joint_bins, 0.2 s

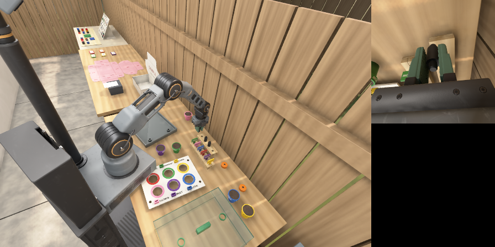R joints 11 56 81 0 43 -73, 587 -99 876, 0 0 -100, 88 -47 0, 19. Torso joints 577. Base. Camera -181 -493 1691, 62 41 -67, 59 -80 6

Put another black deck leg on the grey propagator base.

108 121 139 128 123 148 38 128 128 128 128
